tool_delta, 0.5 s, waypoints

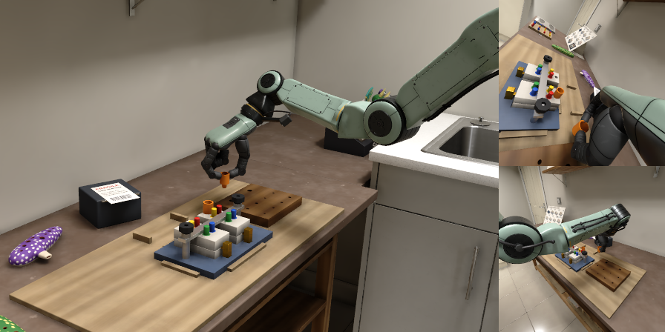R -39 565 1496, -7 100 -3, -90 -7 -43, 8, tips 22 36 128, 24 72 131, 8 54 76, -13 50 68. Base. Camera 1477, 2 33 94, 100 -5 0

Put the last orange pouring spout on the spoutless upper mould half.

R578591490499502473492t500507497i501492497m500500500r500502498 B500500500
